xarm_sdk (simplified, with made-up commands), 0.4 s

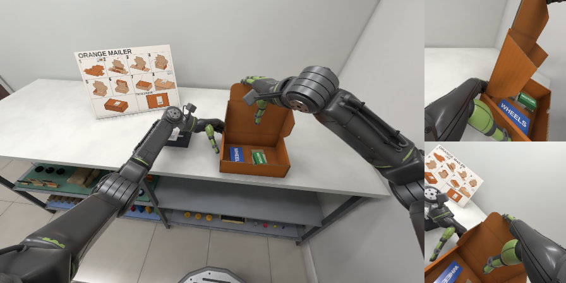R 549 -62 1030, 31 12 -94, 89 31 33, 96, tips 15 5 124, 27 141 100, 5 153 102, -18 145 97, -38 123 85. L 571 12 857, -41 -70 -59, -86 50 0, 96, tips 15 13 122, 21 -108 123, 3 -108 125, -13 -108 121, -28 -105 101. Base. Head 7 46. Camera 104 10 1337, 69 8 -72, 12 -99 0
right.set_servo_cartesian([548.7, -62.5, 1030.4, 160.9, -0.7, 109.3])
right.set_gripper_position(850)
right.move_thumb(14.8, 4.9, 124.3)
right.move_index(26.6, 141.0, 99.6)
right.move_middle(4.9, 153.1, 102.2)
right.move_ring(-17.6, 145.3, 96.9)
right.move_little(-38.4, 123.0, 85.0)
left.set_servo_cartesian([571.5, 11.8, 857.4, -179.9, -53.8, -120.3])
left.set_gripper_position(850)
left.move_thumb(15.4, 13.5, 122.5)
left.move_index(21.0, -107.6, 123.4)
left.move_middle(3.4, -107.5, 125.2)
left.move_ring(-12.5, -108.3, 120.9)
left.move_little(-28.0, -105.4, 101.5)
base.move(0.0, 0.0, 0.0)
head.move(6.9, 45.8)

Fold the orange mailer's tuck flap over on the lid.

right.set_servo_cartesian([548.6, -62.9, 1026.2, 161.4, -0.6, 109.2])
right.move_thumb(14.5, 5.4, 124.0)
right.move_index(26.7, 144.5, 95.0)
right.move_middle(4.8, 153.1, 102.3)
right.move_ring(-17.4, 145.3, 97.4)
right.move_little(-38.3, 123.6, 84.5)
left.set_servo_cartesian([571.3, 11.7, 857.1, -179.9, -53.8, -120.4])
left.move_thumb(15.4, 13.6, 123.2)
left.move_index(21.6, -104.2, 124.4)
left.move_middle(3.4, -107.7, 125.1)
left.move_ring(-12.5, -108.1, 120.7)
left.move_little(-27.9, -105.8, 101.7)
base.move(-0.2, -0.1, 0.0)
